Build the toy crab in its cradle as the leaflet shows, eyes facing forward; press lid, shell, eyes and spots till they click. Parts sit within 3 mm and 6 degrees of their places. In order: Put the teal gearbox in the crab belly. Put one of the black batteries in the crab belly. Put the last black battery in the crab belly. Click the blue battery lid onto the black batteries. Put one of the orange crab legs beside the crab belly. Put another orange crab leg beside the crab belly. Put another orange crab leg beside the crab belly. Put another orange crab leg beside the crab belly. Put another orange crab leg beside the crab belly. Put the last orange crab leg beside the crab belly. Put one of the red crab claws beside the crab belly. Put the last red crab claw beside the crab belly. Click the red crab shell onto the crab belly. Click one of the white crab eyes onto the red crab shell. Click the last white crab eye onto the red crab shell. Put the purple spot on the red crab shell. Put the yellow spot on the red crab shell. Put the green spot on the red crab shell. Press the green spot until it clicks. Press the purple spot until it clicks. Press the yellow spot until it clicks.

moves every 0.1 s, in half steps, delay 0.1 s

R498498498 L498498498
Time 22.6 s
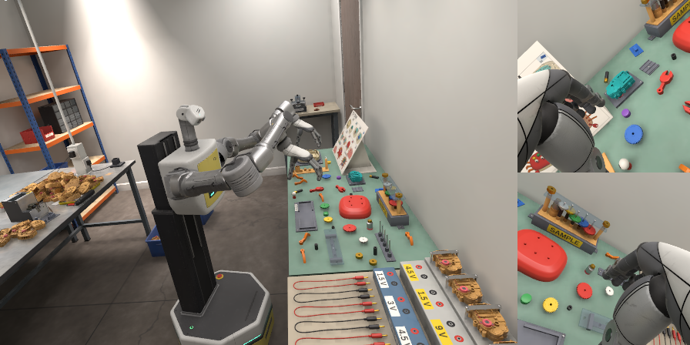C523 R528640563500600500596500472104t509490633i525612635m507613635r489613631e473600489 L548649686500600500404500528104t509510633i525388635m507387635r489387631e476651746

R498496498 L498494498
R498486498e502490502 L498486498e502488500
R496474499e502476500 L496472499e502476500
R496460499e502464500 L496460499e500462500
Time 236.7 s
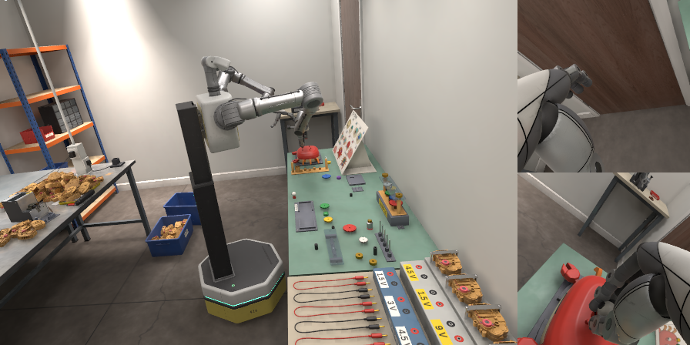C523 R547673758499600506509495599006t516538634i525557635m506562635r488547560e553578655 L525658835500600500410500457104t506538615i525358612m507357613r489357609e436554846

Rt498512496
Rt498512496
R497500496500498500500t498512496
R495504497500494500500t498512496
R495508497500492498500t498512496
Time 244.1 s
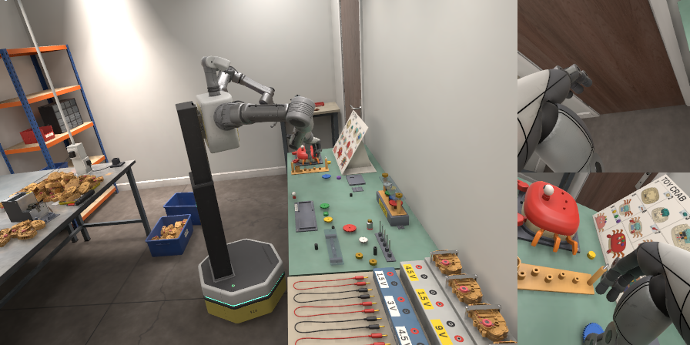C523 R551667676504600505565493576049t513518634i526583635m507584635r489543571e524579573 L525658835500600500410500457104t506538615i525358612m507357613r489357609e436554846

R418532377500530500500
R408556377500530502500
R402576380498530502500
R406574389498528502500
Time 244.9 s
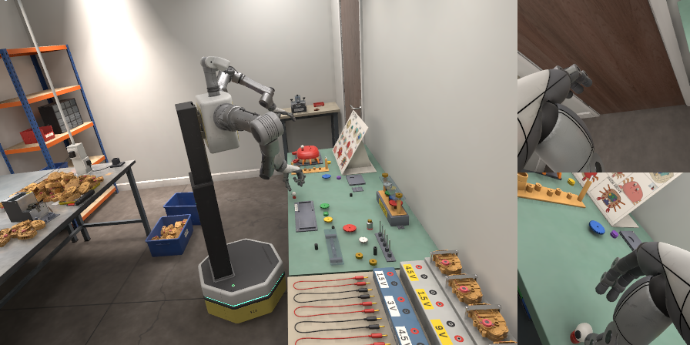C523 R520686634506600504588492547049t513518634i526583635m507584635r489543571e495581553 L525658835500600500410500457104t506538615i525358612m507357613r489357609e436554846

hold
hold
hold
hold
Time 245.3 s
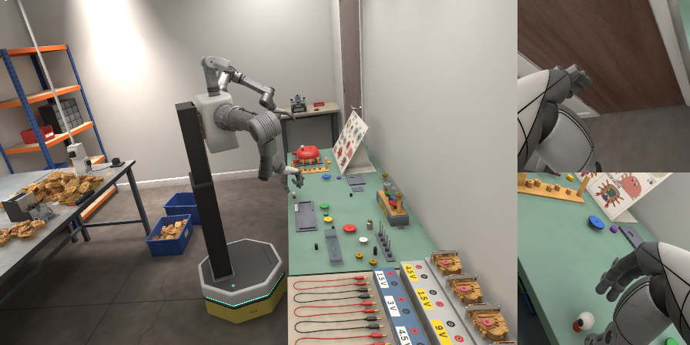C523 R519686634505600504588494547049t513518634i526583635m507584635r489543571e494581553 L525658835500600500410500457104t506538615i525358612m507357613r489357609e436554846

hold
R498500500
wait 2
R498500500
hold
Rt500502500i500499500m500498500
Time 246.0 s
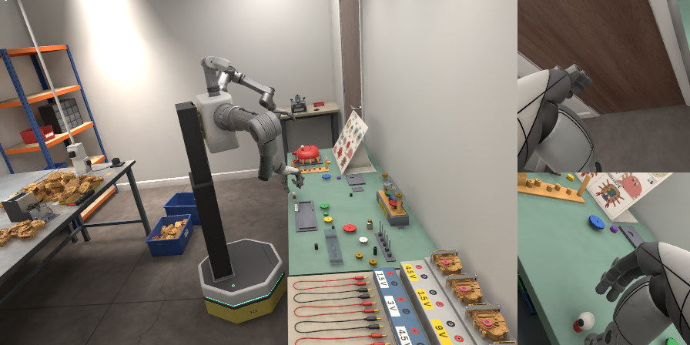C523 R519686634505600503588494547049t513518634i526583635m507584635r489543571e495581553 L525658835500600500410500457104t506538615i525358612m507357613r489357609e436554846

R498506500500498500500t501505500i500495500m500495500
R498514500500496500500m500495500
R498524500500494498500t501504500i500496500m500495500
R498530500500494498500t501503500i500496500m500495500
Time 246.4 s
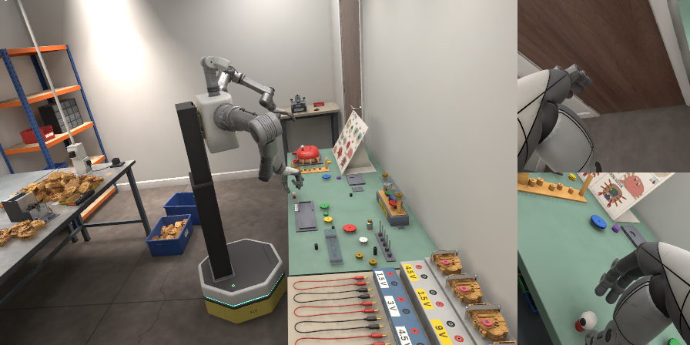C523 R519687634505600503587494548041t514522634i526579635m507579635r489543571e495582553 L525658835500600500410500457104t506538615i525358612m507357613r489357609e436554846

R498532500500496500500t500503500i500496500m500495500
R500532500t500503500i500496500m500495500
R500524500t500503500i500496500m500495500
R498516500t501503500i500496500m500495500
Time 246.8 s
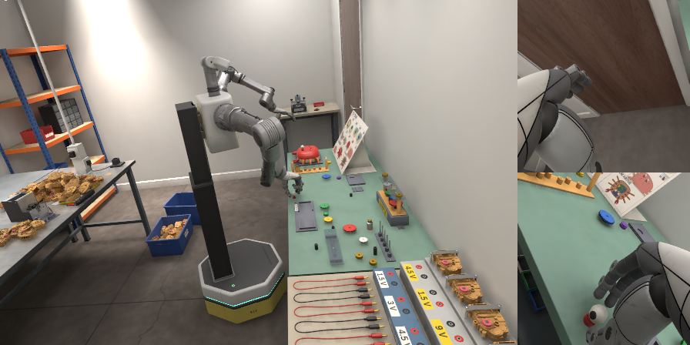C523 R519695634505600503586494551032t514526634i526574635m507573635r489543571e498589554 L525658835500600500410500457104t506538615i525358612m507357613r489357609e436554846

Rt501503500i500496500m500495500
Rt501504500i500496500m500495500
Ri500496500m500495500
Rt501504500i500496500m500495499
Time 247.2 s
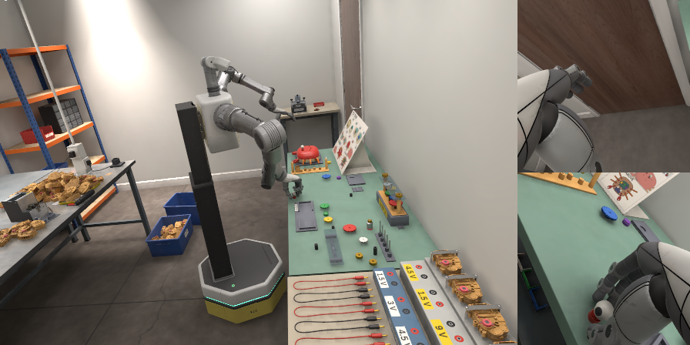C523 R519696634505600504586494551023t515529634i526570635m507567636r489543571e498590554 L525658835500600500410500457104t506538615i525358612m507357613r489357609e436554846

Rt501504500i500496500m500495499
Ri500496500m500495500
Rt501504500i500495500
Ri500495500m500496500
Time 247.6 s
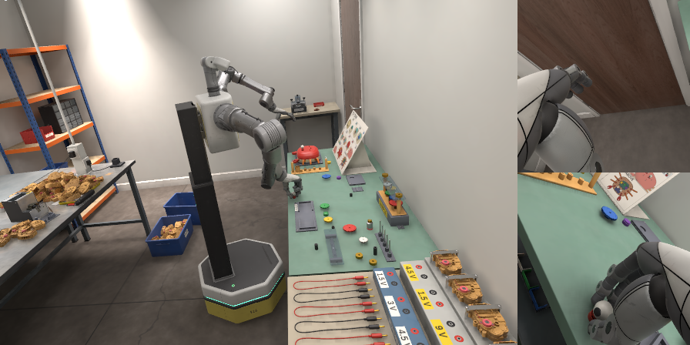C523 R519696634505600503586494551013t516534634i526564635m507561635r489543571e498589554 L525658835500600500410500457104t506538615i525358612m507357613r489357609e436554846

Rt500499500i500495500m500500499
Rt500502499i499499499m500498499
Rt501509498i499498499m500496498r500500498
R498492498t502515496i499497498m500494498r500500497
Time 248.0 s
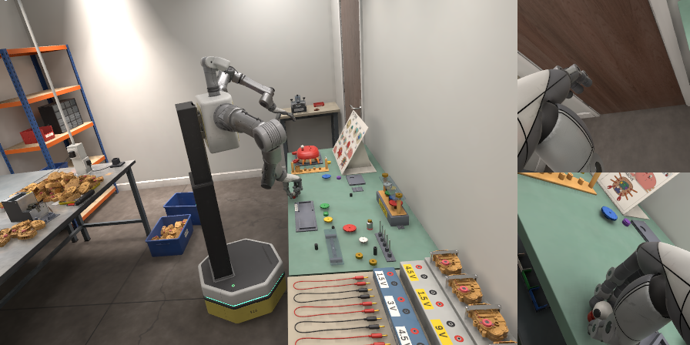C523 R519696634505600503586494551011t516533634i526561635m507559635r489543571e498589554 L525658835500600500410500457104t506538615i525358612m507357613r489357609e436554846

R498484498t501515496i499494498m500494497r500500497
R498470500t501513496m499493497r500500497
R500460502500498500500t501512497i498493498r500500497
R506452511t501512497r500500497
